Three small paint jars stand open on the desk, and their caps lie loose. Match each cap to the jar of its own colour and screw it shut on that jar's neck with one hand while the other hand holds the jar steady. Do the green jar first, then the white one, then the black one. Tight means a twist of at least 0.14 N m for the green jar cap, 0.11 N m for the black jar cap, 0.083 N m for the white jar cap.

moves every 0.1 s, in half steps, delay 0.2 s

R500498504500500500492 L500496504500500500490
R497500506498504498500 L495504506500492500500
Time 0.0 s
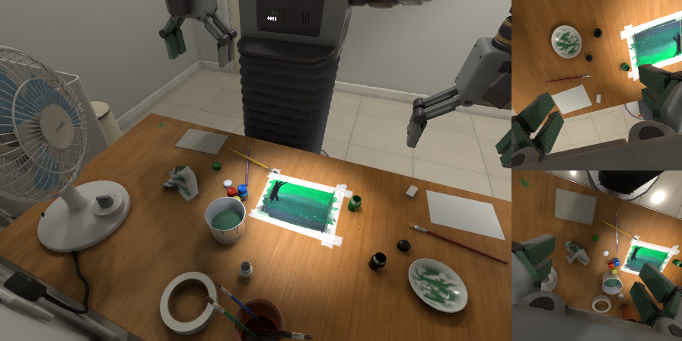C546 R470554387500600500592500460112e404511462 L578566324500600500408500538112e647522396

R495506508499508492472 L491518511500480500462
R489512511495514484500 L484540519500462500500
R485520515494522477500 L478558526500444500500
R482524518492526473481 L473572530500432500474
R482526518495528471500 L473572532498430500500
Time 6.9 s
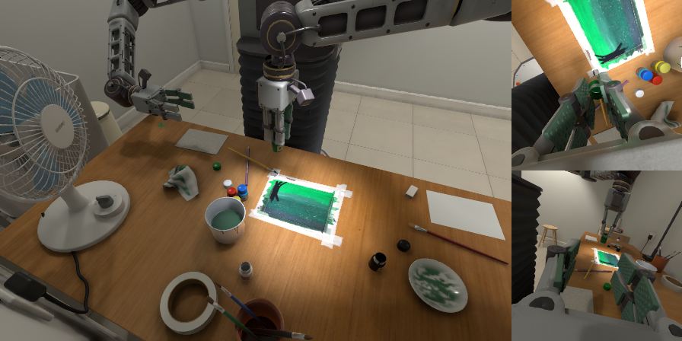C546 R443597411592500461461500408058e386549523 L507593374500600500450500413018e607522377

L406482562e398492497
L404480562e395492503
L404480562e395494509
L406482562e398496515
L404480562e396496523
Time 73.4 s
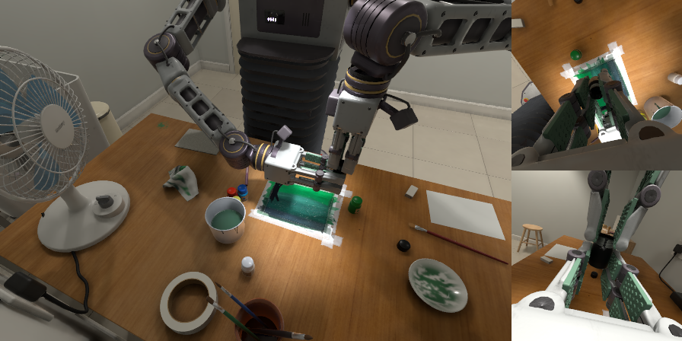C546 R540599339592501461461500408025e433574443 L543585339500600499451499413026e632538385

hold
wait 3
L500488502500502500500
L504480500
L519472490500506500500
L538472477500514500503
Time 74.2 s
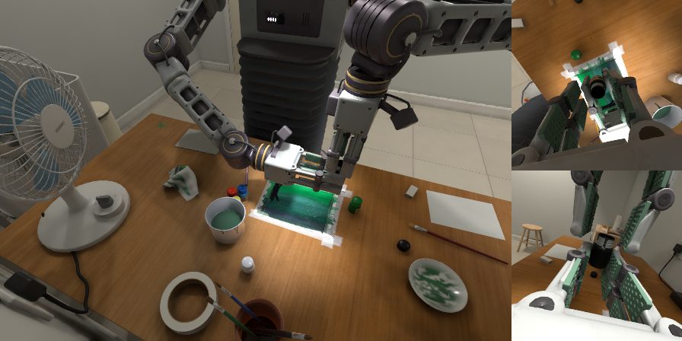C546 R540599339592501461461500408025e433574443 L543583339500600500450500413042e632537385

L564488462500524500500
L583508451500530500500
L589536448500534500500
L583558449500536500500e525510516
L577578453500536498500
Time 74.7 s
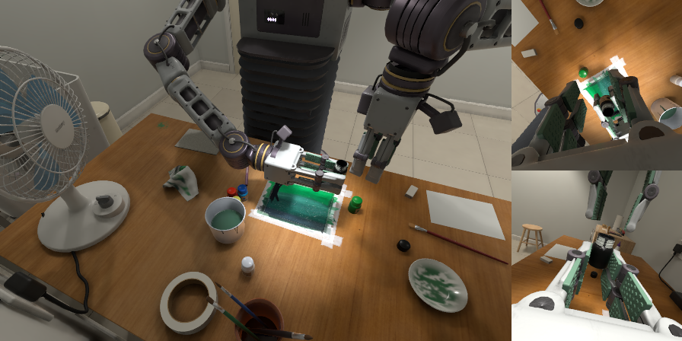C546 R540599339592501461461500408025e433574443 L558582329499600500435500424045e640538389

L566582460498536500500
L555588469498534500500
L542584476498530500500
L527566486498522500500
L515542493498514500500
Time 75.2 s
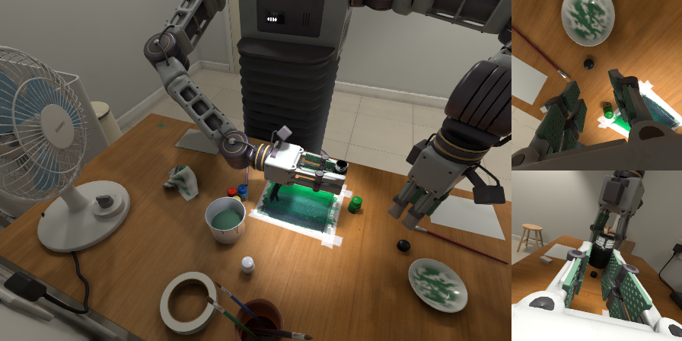C546 R540599339592501461461500408025e433574443 L576605318500600501414500449045e644543393

L504518498
hold
hold
hold
L500510504
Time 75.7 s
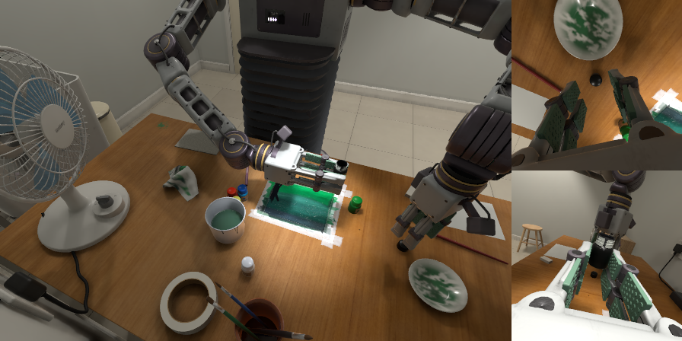C546 R540599339592501461461500408025e433574443 L579613316500600500410500457045e644544393

L502528504500500498497
L502546504
L502552504500500500500e489512493
L500540504e489510493
L498520502e492504495
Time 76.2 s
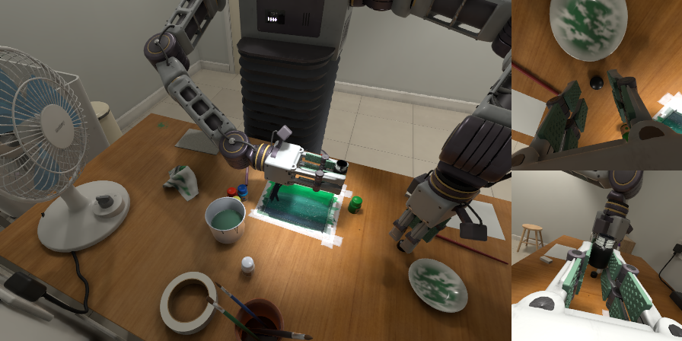C546 R540599339592501461461500408025e433574443 L580621316501600500410501457042e643547393

hold
L500498502
hold
L500496504500500500460
L500496504500500500460
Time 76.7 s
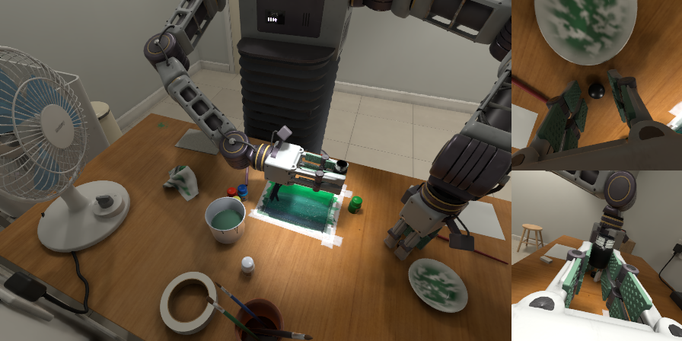C546 R540599339592501461461500408025e433574443 L580625316500600500410500457042e643547392

L500496502500500500460
L500496502500500500471
hold
hold
hold
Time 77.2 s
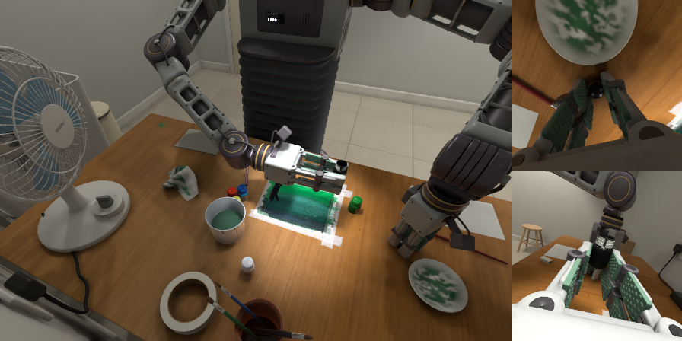C546 R540599339592501461461500408025e433574443 L580625316500600500410500457023e643547392

hold
L500486502
L498472504
L491446507498494500500
L483422512500488500500
L472404518500482500500
L462396525500476500500
L451390532500472498500
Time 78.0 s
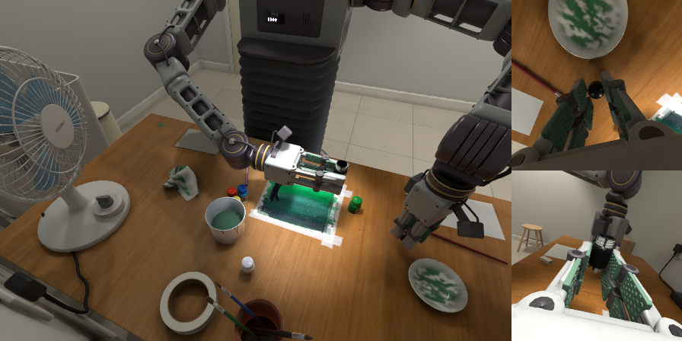C546 R540599339592501461461500408025e433574443 L577611318500600500414500450023e644543393

L445394535502470498500e476474480
L438396537500468500500e474474480
L434402540500468500500e470474477
L428422546500468500500
L419446551500470500500
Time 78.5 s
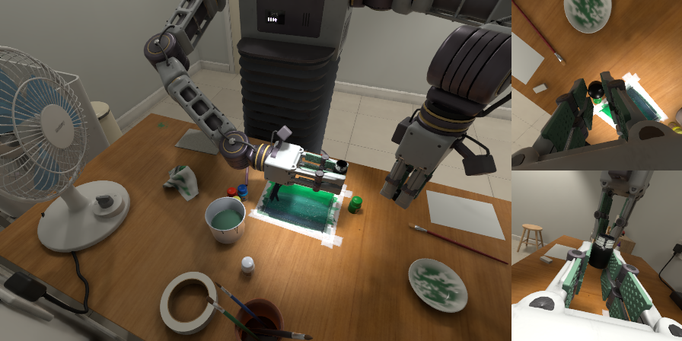C546 R540599338592501461461500408025e433574443 L564586326500600499429499430023e641537390

L419476551500472500500
L426498545502476500500
L447510533502484500500
L470514521500492502500
L489512511
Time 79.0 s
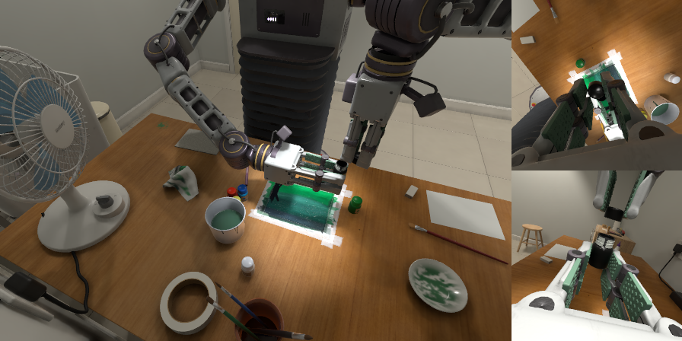C546 R540599339592501461461500408025e433574443 L544578337501600500448500414023e631536384

L497506506
L500500502500500500500
hold
hold
hold
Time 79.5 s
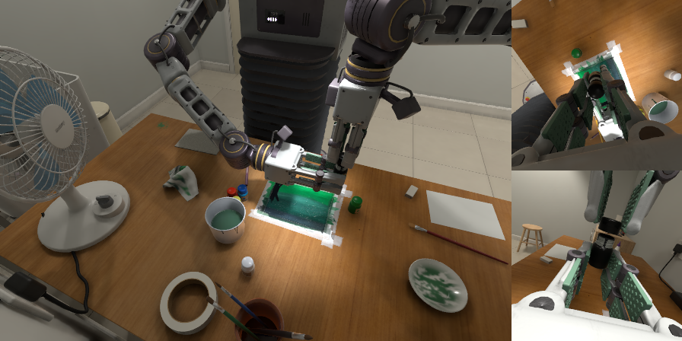C546 R540599339592501461461500408025e433574443 L542581339500600500450500413023e631537384

hold
L500498504
L500500502
L500504502
L498506502
L498506504
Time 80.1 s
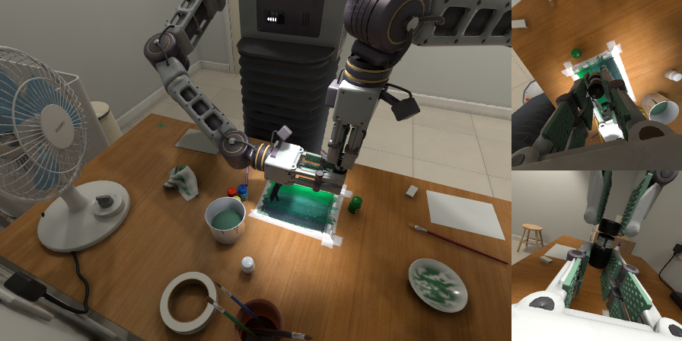C546 R540599339592501461461500408025e433574443 L542581339500600500450500413023e631537384

L500506504
L500506504
L500506502
L498508502e496498498
L498506504
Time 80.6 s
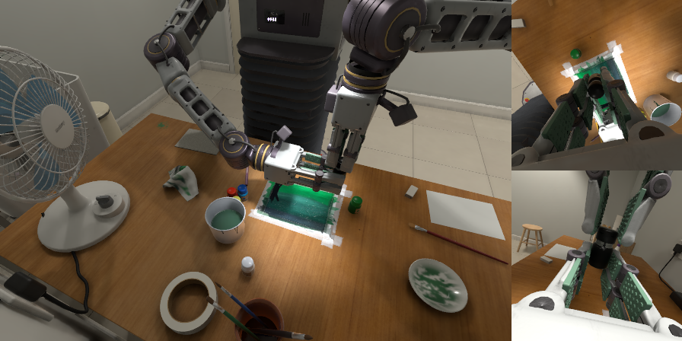C546 R540599339592501461461500408025e433574443 L542584339500600500450500413023e631538384

R500496504 L500496504
hold
hold
hold
hold
hold
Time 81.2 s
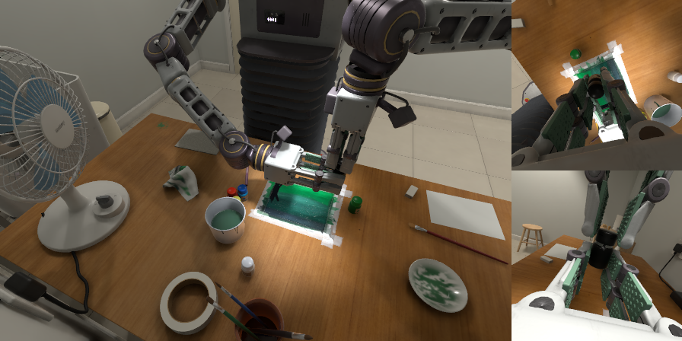C546 R540599339592501461461500408025e433574443 L542584339500600500450500413023e631537384

L498496502500534500500
L498496504500568500500
L498496504500582500500
L498496502500584500500
R500496502 L498496502500584500500
L498496502500584502500
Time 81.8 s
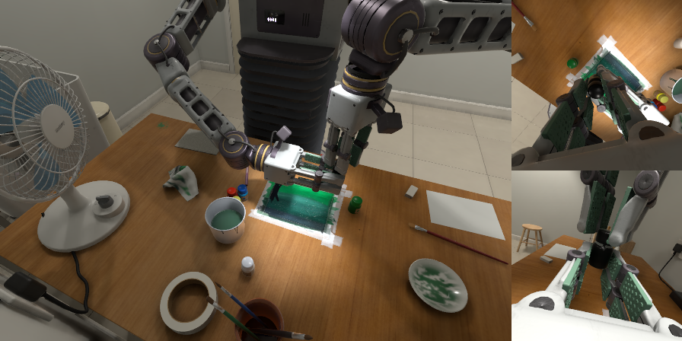C546 R539599339592501461461500408025e433574443 L542584339501600500409501459023e631538384

L498496502500582502500
L498496502500584502500e496494498
L498496504500584502500
L498496504500584502500
L498496504500584502500
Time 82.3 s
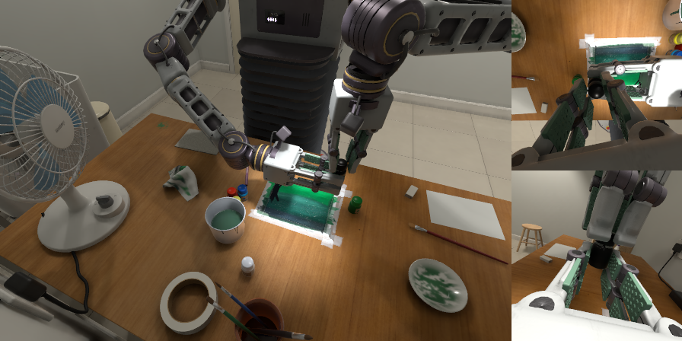C546 R539599338592501461461500408025e433574443 L542584339501600500404501527023e631538384

L496496504500584502500
L496496504500582502500
L496496504500582502500e496496498
L496494504500584502500
L496494504500584502500
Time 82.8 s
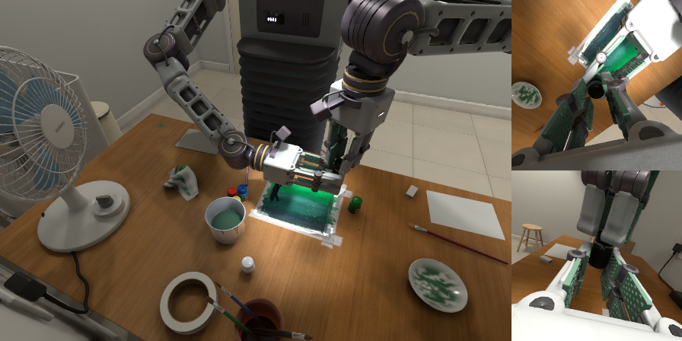C546 R539599339592501461461500408025e432574443 L542584339501600499455501590023e631538384

L496496504502584502500
L496496504502584502500
L495496506502584502500e496496498
L495494506500584502500
L495494506500584502500
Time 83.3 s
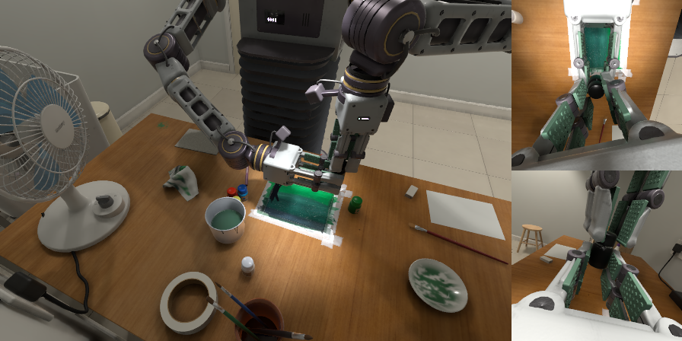C546 R539599339592500461461500408025e432574443 L542584339501600499530500595023e631538384

L495496506502584500500
L495496506502584500500
L495496506502584502500
L495496506502584502500e496494498
L495494506500584502500
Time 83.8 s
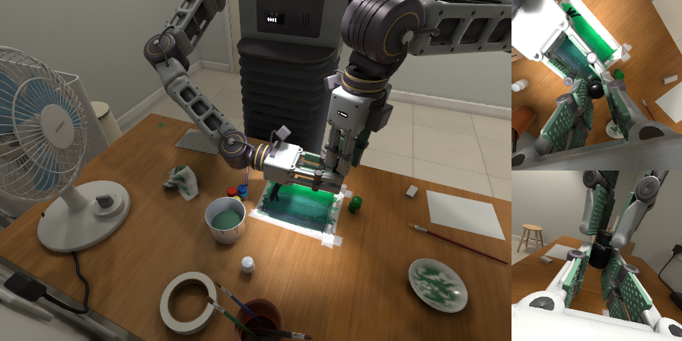C546 R539599339592500461461500408025e433574443 L542585339501600500584499554023e631538384

L495494506500582502500
L495496506502584502500
L495494506502580502500
L497494506500566502500
L497494506500548502511
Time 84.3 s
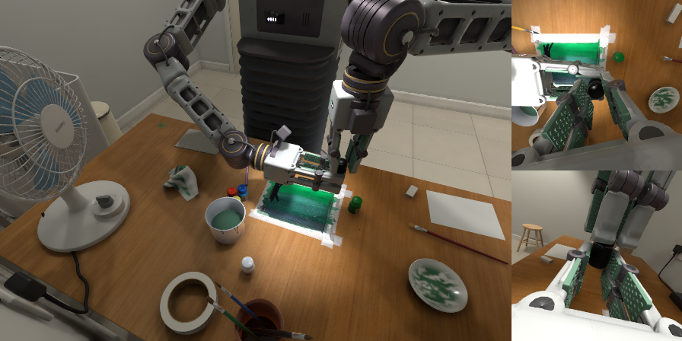C546 R539599339592501461461500408025e433574443 L542585338501600500598499481023e631538384

L497494506502524502500
hold
hold
L500498502500484500500
L500496504498452500500e496494498
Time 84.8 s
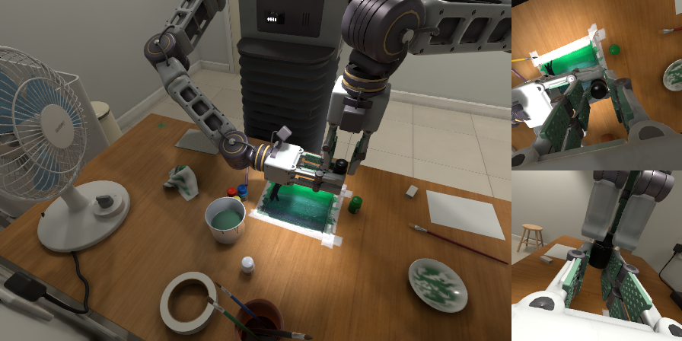C546 R540599339592501461461500408025e433574443 L542584339500600500592500460034e631538384

L498496504498426500500
L498496502500418500500
L500498502500418500500
L500498502500418500500
L500496504500418500500e496496498
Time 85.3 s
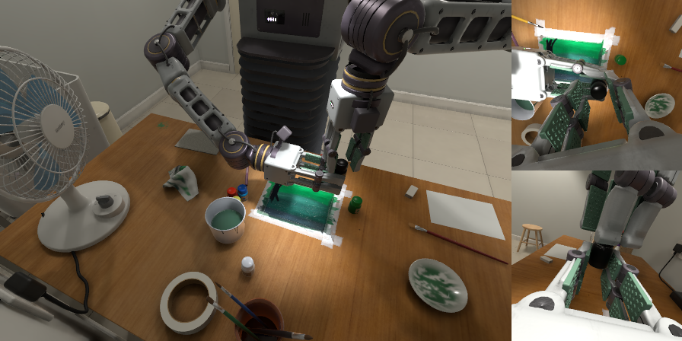C546 R540599339592501461461500408025e433574443 L542584339500600500596500527034e631538384

L500496504500416500500
L500496502498416500500
L500498502500416500500
L498496502500418500500
L498496504500418500500e496496498
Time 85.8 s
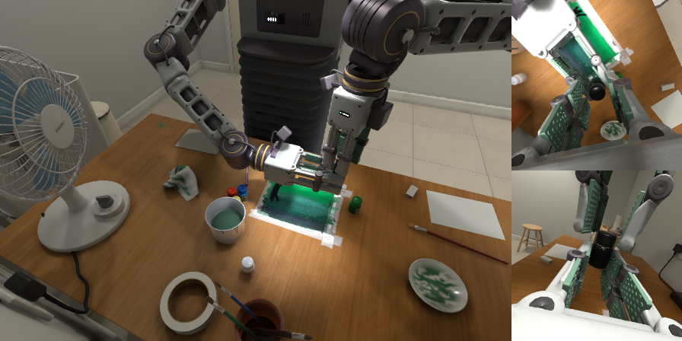C546 R540599339592501461461500408025e433574443 L542584339500600500550500587034e631538384

L498496504498418500500
L500496502498418500500
L500498504500416500500
L500498502500416500500
L500496502500418500500
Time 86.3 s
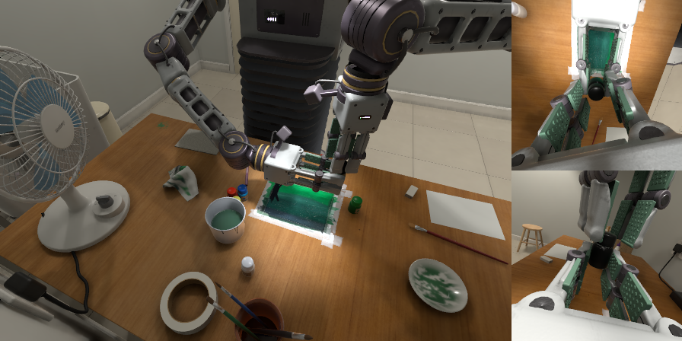C546 R540599339592501461461500408025e433574443 L542584339500600500476500597034e631538384

L500496502500418500500e496496498
L498496504500418500500
L498494504500416500500
L500496504500418500500
L500498502498438500500
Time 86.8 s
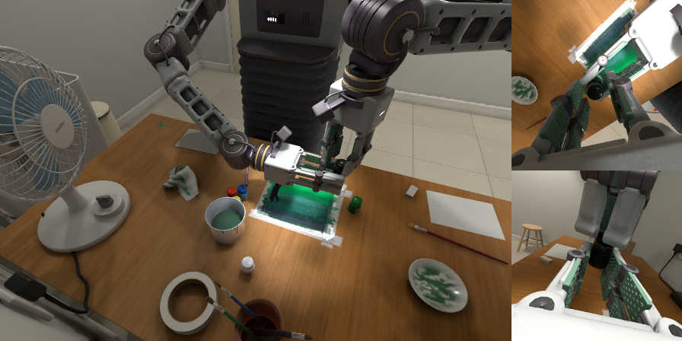C546 R540599339592501461461500408025e433574443 L542584339500600500416500554034e631538384

L500498502498470500500
hold
L498496502500500500466
hold
L500496504
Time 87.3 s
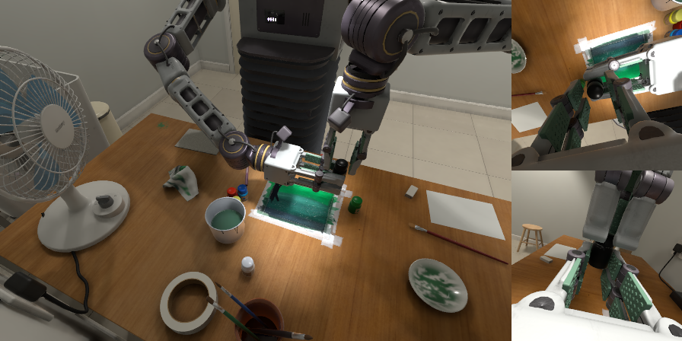C546 R540599339592501461461500408025e433574443 L542584339500600499406501535034e631538384

hold
hold
L498496504500522500500
L498496504500554500500e496494498
L498496504500576500500
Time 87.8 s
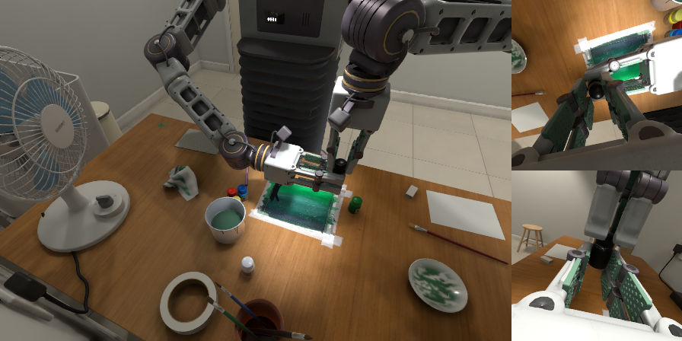C546 R540599339592500461461500408025e433574443 L542584339500600499411500545022e631539384

L498496504500582500500
L500498504500584500500
L500498504500584500500
L498496504500584500500
L498496504498584500500e496496498
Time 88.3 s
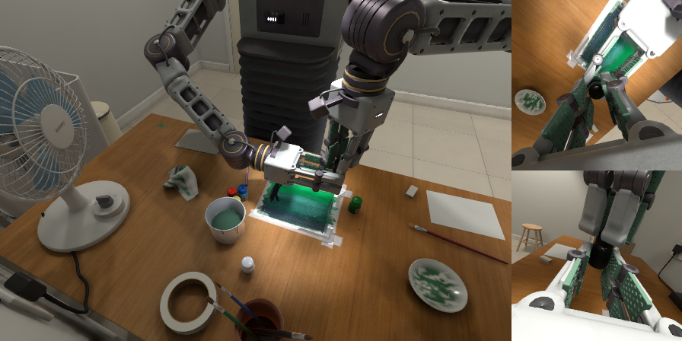C546 R540599339592501461461499408025e433574443 L542584339500600500465500594022e631538384

L498496504498584502500
L498496504500584502500
L500496502500578500500
L498496502498564502500
L498496504498544502500
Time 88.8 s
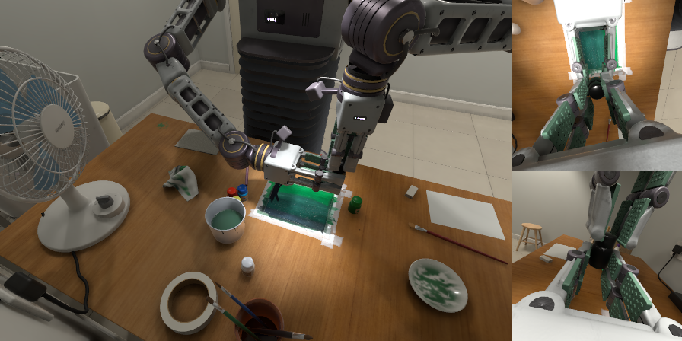C546 R540599339592501461461499408025e433574443 L542584339501600501531499595022e631538384

L498496504498522502500
L498496504498508502500
hold
hold
hold
